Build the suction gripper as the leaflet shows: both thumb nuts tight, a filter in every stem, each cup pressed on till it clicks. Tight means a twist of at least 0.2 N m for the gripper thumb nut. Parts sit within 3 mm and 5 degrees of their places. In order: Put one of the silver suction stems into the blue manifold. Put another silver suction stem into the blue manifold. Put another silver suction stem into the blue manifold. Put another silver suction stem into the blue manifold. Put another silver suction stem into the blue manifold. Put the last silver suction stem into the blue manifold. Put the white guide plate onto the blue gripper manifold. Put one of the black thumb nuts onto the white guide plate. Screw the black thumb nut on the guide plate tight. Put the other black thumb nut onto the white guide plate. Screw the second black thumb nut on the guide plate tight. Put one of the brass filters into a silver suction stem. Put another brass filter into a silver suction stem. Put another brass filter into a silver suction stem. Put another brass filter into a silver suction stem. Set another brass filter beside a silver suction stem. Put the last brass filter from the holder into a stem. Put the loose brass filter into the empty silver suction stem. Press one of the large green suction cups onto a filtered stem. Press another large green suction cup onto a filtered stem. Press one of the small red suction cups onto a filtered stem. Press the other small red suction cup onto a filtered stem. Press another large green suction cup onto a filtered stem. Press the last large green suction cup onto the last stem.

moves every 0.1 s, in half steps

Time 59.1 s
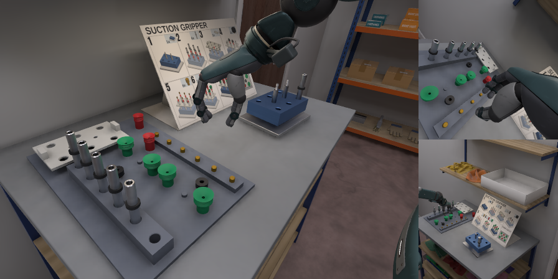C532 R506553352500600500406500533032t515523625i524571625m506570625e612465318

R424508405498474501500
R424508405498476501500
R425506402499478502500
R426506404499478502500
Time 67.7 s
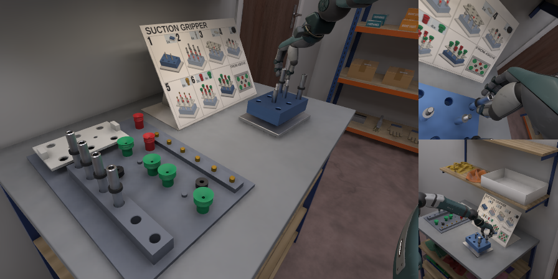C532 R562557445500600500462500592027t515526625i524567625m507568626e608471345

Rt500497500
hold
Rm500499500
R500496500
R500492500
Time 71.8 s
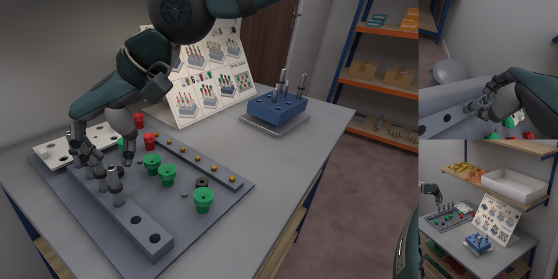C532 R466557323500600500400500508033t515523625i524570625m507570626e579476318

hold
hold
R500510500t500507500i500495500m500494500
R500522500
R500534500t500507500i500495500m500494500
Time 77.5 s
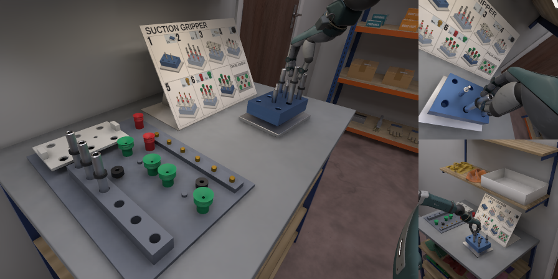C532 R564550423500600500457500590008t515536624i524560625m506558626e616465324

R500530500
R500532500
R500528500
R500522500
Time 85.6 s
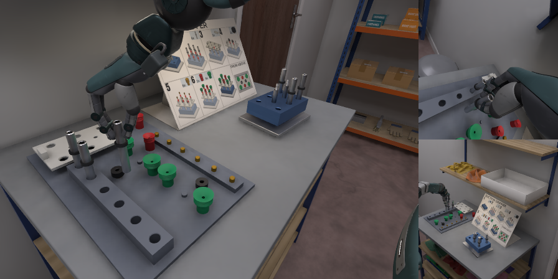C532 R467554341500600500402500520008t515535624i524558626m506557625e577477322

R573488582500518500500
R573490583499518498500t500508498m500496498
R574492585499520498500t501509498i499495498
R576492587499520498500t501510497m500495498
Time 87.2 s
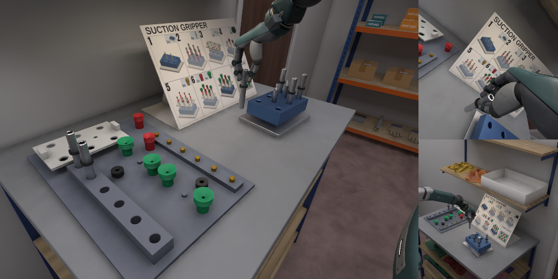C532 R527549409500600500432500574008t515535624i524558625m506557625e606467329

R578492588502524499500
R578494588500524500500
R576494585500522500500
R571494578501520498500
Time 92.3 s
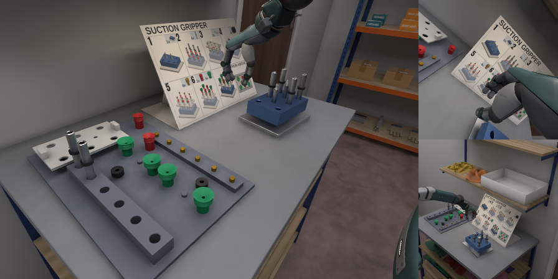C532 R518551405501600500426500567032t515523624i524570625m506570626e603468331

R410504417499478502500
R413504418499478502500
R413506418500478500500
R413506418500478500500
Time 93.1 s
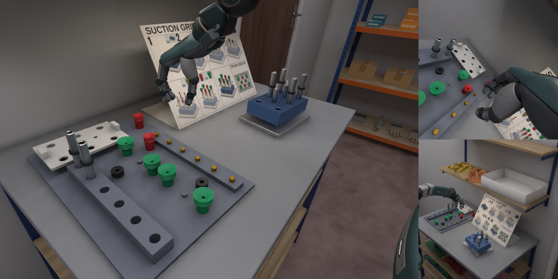C532 R484553373501600500409501541032t515523624i524570625m506570626e588473329

R413506418501480502500
R415506418501482502500
R417506419501482502500
R417506419501484502500
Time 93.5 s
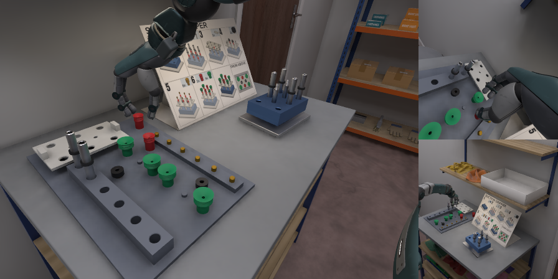C532 R466554357501600500404500528032t515523624i524570625m506570626e576478328

R420506423499484502500
R428506429498486501500
R440506440500488500500
R454506455501492502500
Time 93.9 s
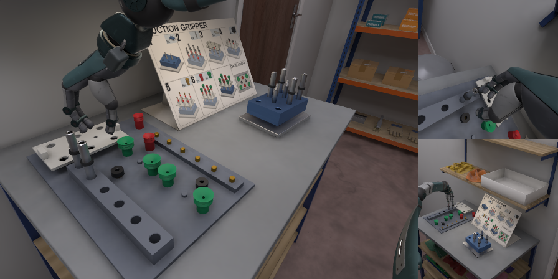C532 R451556343501600500402501518032t515523624i524570625m506570626e565486325

R471508471499496502500
R483506484501498502500
R493504491
hold
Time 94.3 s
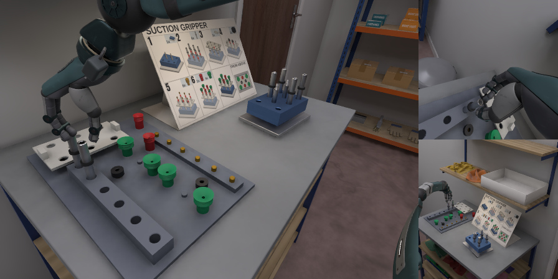C532 R447557339500600500401500516032t515523624i524570625m506570626e562488324

R501498498500500500500
R500498500
hold
hold
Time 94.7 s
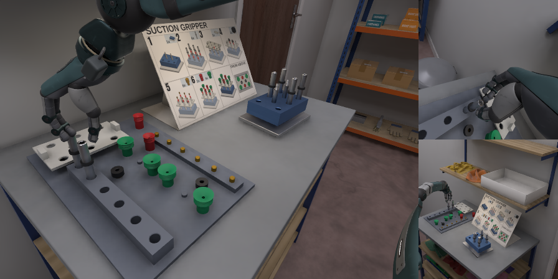C532 R447557339500600500401500516032t515523624i524570625m506570626e562488324

R500512500t500505500i500495500m500495500
R500524500
R500536500i500495500m500495500
R500538500t500504500i500495500m500494500
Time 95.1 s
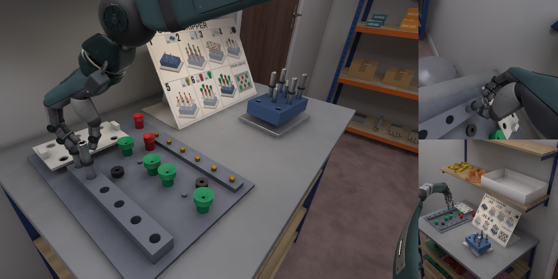C532 R447562339500600500401500516023t515528624i524565625m506565626e561489324

R502532501t500504500i500495500m500495500
R500522500t500504500i500495500m500494500
R500512500t500504500i500495500m500494500
Rt500504500i500495500m501494500
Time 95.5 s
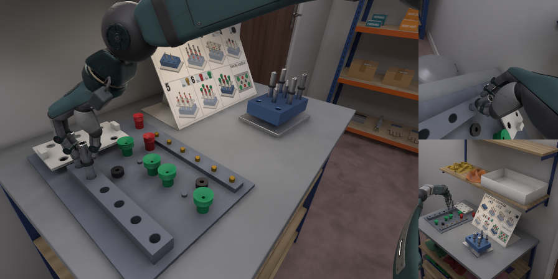C532 R447566339500600500401500516011t515532624i524559626m506558626e560490324

Rt500504500i499495500m500494500
Rt500499500i499494500m500499499
Rt500504499i499498499m500498498
Rt501509497i499498498m500497497
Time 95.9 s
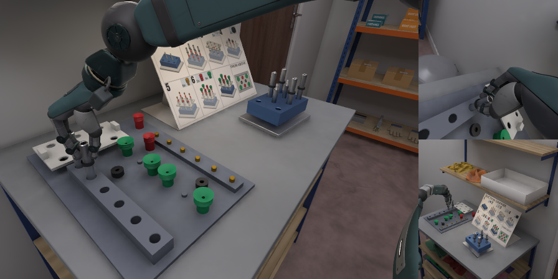C532 R447566339500600500401500516010t515531625i524556626m506556625e560490324

Rt501510497
Rm500497499
R502498499t501507498i499496499
R502492499
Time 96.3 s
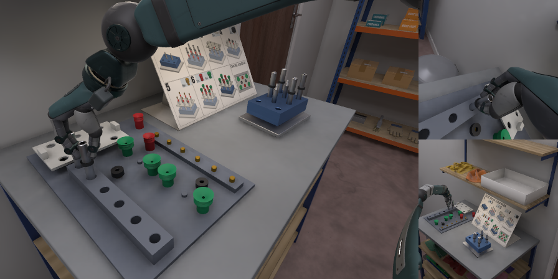C532 R447566339500600500401500516009t515533624i524558625m507556625e560490324

R500482500
R500470500
R502462501
R505460505500502500500
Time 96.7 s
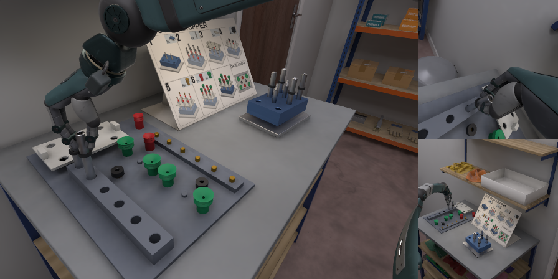C532 R447561339500600500401500516009t515533624i524558626m507556625e562489324

R513466511
R531476522500504500500
R551482534500508500500
R569484547500510500500
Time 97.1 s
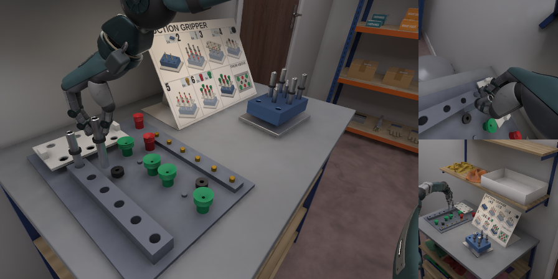C532 R455555344499600500402499520009t515533624i524558626m507556625e567484325

R582488556499512498500
R589490565499514498500t500508498m499496498
R591490566500516500500t500509497m499495498
R591490566500516500500t500510497i499495498
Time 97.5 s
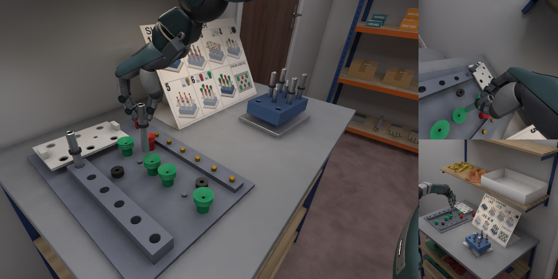C532 R473553356499600500405499530008t515534624i524558626m506556625e581475326

R593492565499516498500
R593492567499518498500
R593492567499518498500
R594490569499520498500
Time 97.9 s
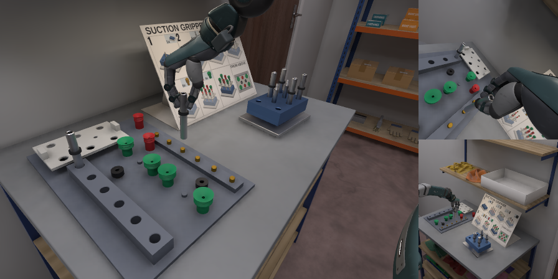C532 R492551369499600500409500542008t515534624i524557625m506556625e594470326

R592492570499520498500
R592492570499520498500
R594494569501522498500
R594492569500522500500
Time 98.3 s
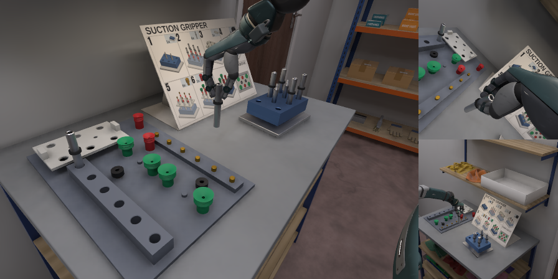C532 R510550382500600500417500555008t515534624i524557625m506556625e605467324

R594492569500524500500
R594492569499524498500
R596492571499524498500
R596492571501526498500
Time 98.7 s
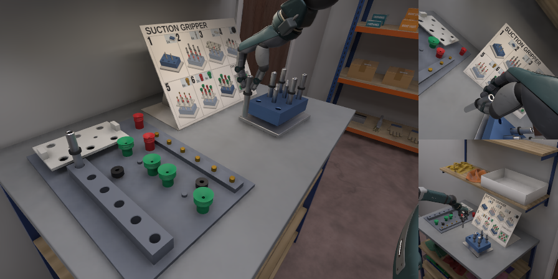C532 R529549395500600500428500569008t515534624i524557625m506556625e612465322

R596492569501526498500
R591492566501524498500t499509497
R586494561501524498500
R573496552500520500500
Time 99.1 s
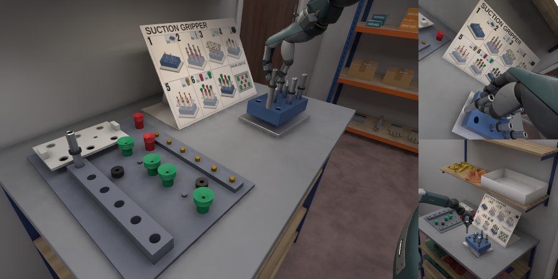C532 R546547407500600500440500580008t514534624i524557625m506556625e616465320

R557496542500516500500
R540498530501510498500
R527500522501506498500
R516500512
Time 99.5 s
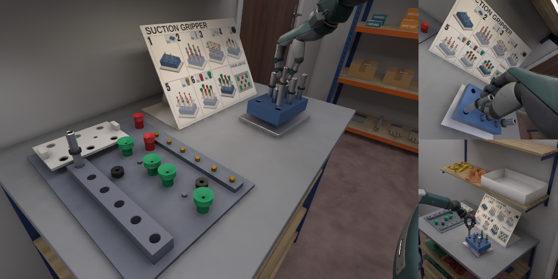C532 R553547412500600500446500584008t514534624i524557625m506556625e617465320

R508500506500502500500
R502498501
hold
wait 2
R500508500504498499500
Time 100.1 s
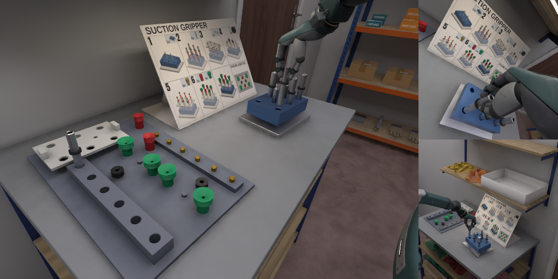C532 R554547412500600500446500584008t514534624i524557625m506556625e617465320

R500516500506494498500
R500522500
R500524500502498499500
R498528501
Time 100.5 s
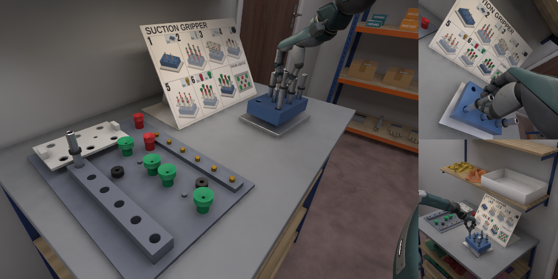C532 R554551412501600503444498583008t514534624i524557625m506556625e616465321

R499532498
R500530500
R500522500
R500512500
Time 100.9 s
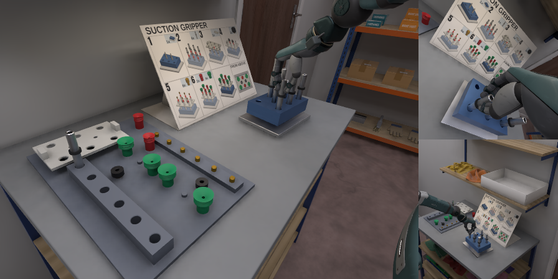C532 R553557412501600503444498583008t514534624i524557625m506556625e615465323

hold
hold
hold
Rt500505499i500498499m500497499
Rt500501500i500499500m500499500
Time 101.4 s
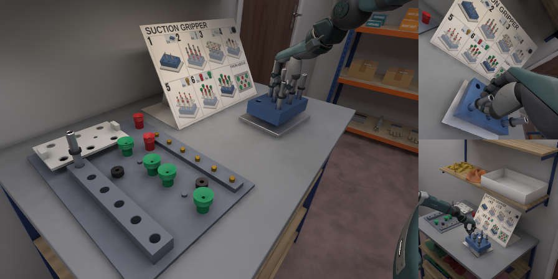C532 R553558412501600503444498583009t514533624i524557625m506556626e615465323

Rt500498500i500502500m500502500
Rt500496500i500504500m500504500
Rt500490500i501512500m500513499
Rt501489500i500512500m500514499
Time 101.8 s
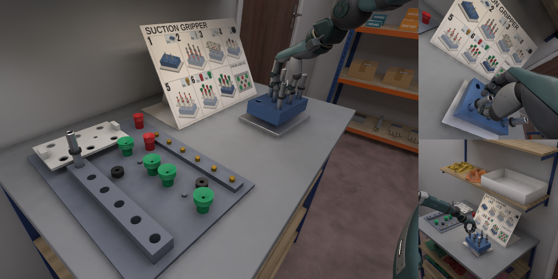C532 R553557412501600503444498583023t514527624i524565625m506564625e615465323

Rt501494500m500510500
Ri499503500
hold
hold
R500496500
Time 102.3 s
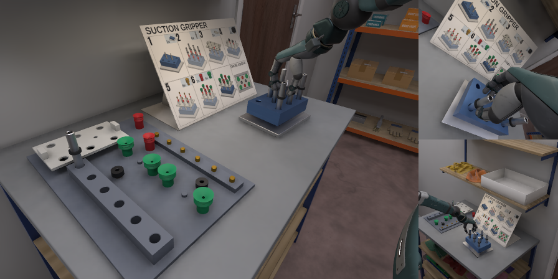C532 R553557412501600503444498583033t515523624i523570625m506571625e615465323

R500492500
R500484500
R500474500
R499464498
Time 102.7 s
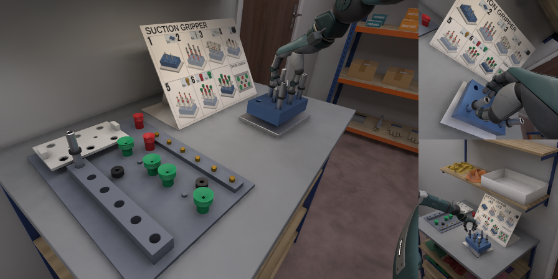C532 R553553412501600503444498583033t515523624i523570625m506571625e616465322

R497460497
R485470490500496500500
R466482481500490500500
R442494470500484500500
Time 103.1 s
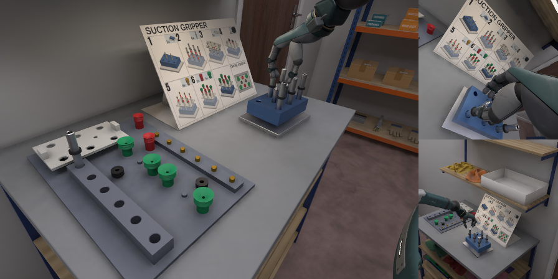C532 R549548410500600503440498580033t515523624i523570625m506571625e617465320

R422502457500480500500
R409508449498476501500
R401510442498476501500
R398510439498476501500
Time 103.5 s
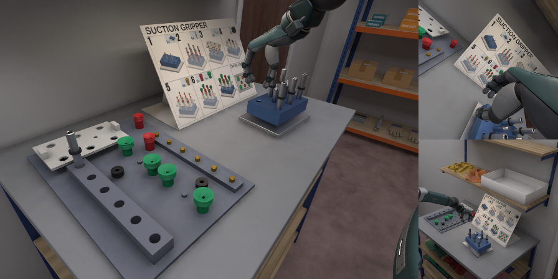C532 R531549400500600502428499569033t515523624i523570625m506571625e613465322

R395508438499476502500
R395508438501476502500
R394506438500476500500
R394506438498478501500
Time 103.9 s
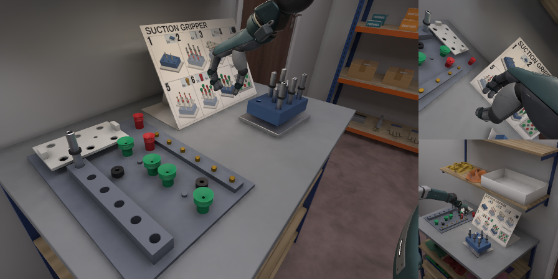C532 R510551388500600502417499556033t515523624i523570625m506571625e605467326

R395506438498480501500
R395506438499480502500
R395506438499480502500
R397508437498482501500
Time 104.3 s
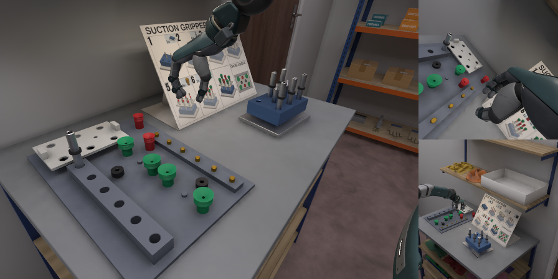C532 R489552377500600501410500544033t515523624i523570625m506571625e593470329

R397508437498482501500
R398508439499484502500
R398508439499484502500
R398508439499486502500
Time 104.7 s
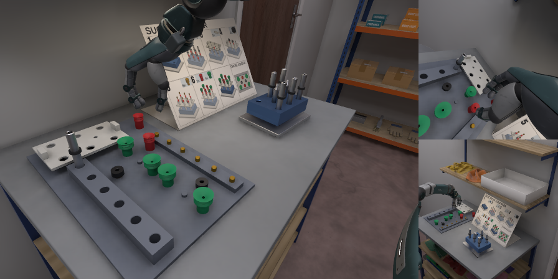C532 R469553365500600500406500533033t515523624i523570625m506571625e579477330

R398506439501486502500
R398506441500486500500
R401506442500486500500
R410508446499490502500
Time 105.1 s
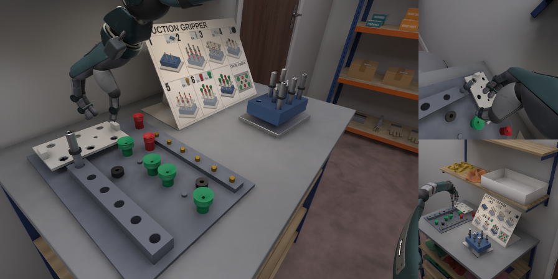C532 R448555353501600500403501523033t515523624i523570625m506571625e564488329

R427508454499492502500
R445508467501494502500
R463510477501496502500
R480508487
